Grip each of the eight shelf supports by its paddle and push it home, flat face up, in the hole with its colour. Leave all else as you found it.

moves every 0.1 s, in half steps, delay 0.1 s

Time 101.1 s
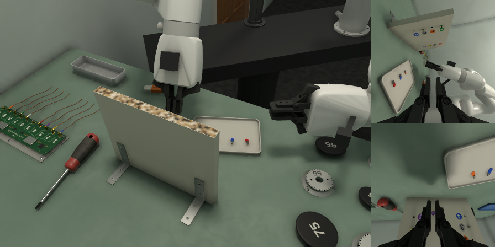C545 R487615378485587454592495462007e475511490 L541607365400500501501402518010e634561455

R441510477505514503500
R464506478502510501500
R479502480
R489500488500502502500
R494500491
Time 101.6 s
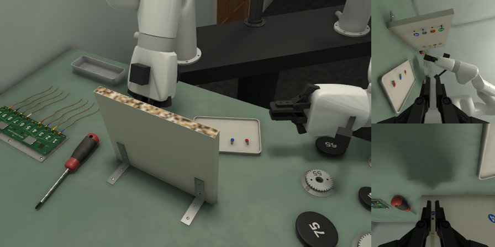C545 R471618373478589461586499450007e481511483 L541607365400500501501402518010e634560455

hold
hold
hold
hold
hold
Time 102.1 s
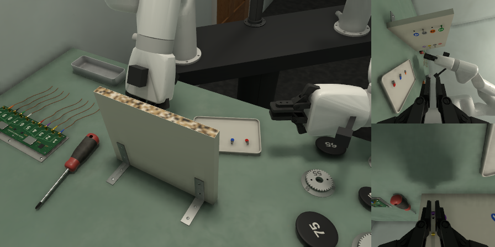C545 R470618372477589461586500449007e482511482 L541607365400500501501402518010e634561455

hold
R498500492500502498500
R495498487499502496500
R491498479499500494500
R487498480497500495500
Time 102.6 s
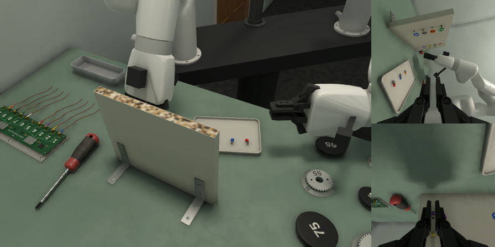C545 R470618371477589461586499449007e483511480 L541607365400500501501402518010e634561455

R490502482
R491500488
R496500491
R494500493
R496500493
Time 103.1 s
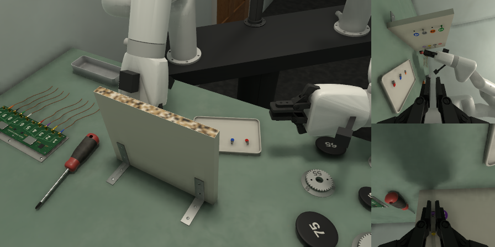C545 R467618367480589460586496449007e487511477 L541607365400500501501402518010e634561455

R496500491
hold
hold
hold
R499500496
